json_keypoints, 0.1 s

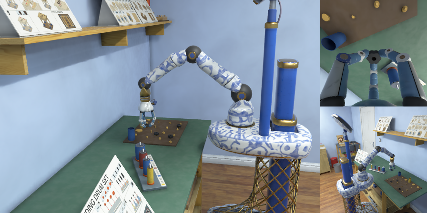R 601 26 139, 0 -1 -100, -61 79 -1, 23, tips 0 -19 146, 18 10 146, -16 10 146. Base. Camera 43 1728 772, 26 -93 -28, -97 -26 -3
{"arm": {"points": [601.3, 27.1, 258.7, 614.6, 9.3, 138.9, 588.1, 43.4, 138.6], "thumb": [0.0, -19.2, 145.9], "index": [17.5, 10.4, 145.7], "middle": [-16.3, 9.9, 145.6]}, "base": [0.0, 0.0, 0.000]}

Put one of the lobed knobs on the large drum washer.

{"arm": {"points": [594.4, 81.1, 269.0, 606.6, 73.8, 149.0, 582.6, 89.2, 149.0], "thumb": [0.0, -4.2, 138.9], "index": [-2.1, -2.1, 134.1], "middle": [2.2, -1.1, 135.1]}}
